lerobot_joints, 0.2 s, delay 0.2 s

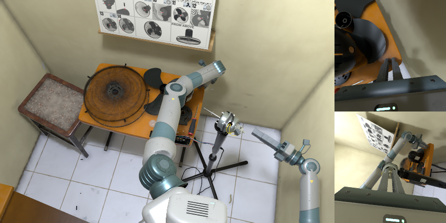R joints 51 8 -56 78 -52 59 7, 551 218 994, -35 94 0, 13 5 -99, 13. L joints 57 49 -71 43 -119 78 -66, 605 696 675, -15 30 -94, 89 45 0, 13. Torso joints 682. Base. Camera -14 -29 2259, 21 39 -90, 85 -52 -3
{"right_j1.pos": 51.3, "right_j2.pos": 8.4, "right_j3.pos": -56.1, "right_j4.pos": 78.0, "right_j5.pos": -52.1, "right_j6.pos": 58.9, "right_j7.pos": 6.5, "right_grip.pos": 10, "left_j1.pos": 57.1, "left_j2.pos": 49.0, "left_j3.pos": -70.6, "left_j4.pos": 43.2, "left_j5.pos": -119.2, "left_j6.pos": 77.5, "left_j7.pos": -65.6, "left_grip.pos": 10, "t1.pos": 681.8, "forward.pos": 0.0, "left.pos": 0.0, "turn_left.pos": 0.0}

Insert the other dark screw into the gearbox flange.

{"right_j1.pos": 51.3, "right_j2.pos": 8.4, "right_j3.pos": -56.1, "right_j4.pos": 77.9, "right_j5.pos": -52.0, "right_j6.pos": 59.0, "right_j7.pos": 6.5, "right_grip.pos": 10, "left_j1.pos": 57.1, "left_j2.pos": 48.9, "left_j3.pos": -70.6, "left_j4.pos": 43.2, "left_j5.pos": -119.2, "left_j6.pos": 77.6, "left_j7.pos": -65.7, "left_grip.pos": 8, "t1.pos": 681.8, "forward.pos": 0.0, "left.pos": 0.0, "turn_left.pos": 0.0}
